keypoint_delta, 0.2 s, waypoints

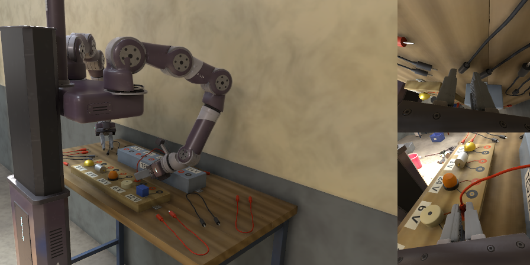R -200 474 1178, -82 48 32, 36 0 93, 11. L -425 493 1576, 27 77 -58, 91 0 42, 27. Base. Camera 1348, 1 25 97, 100 -5 0

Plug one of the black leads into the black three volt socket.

R499505500506503510498503490 L498526505483487474532487497 B500500500
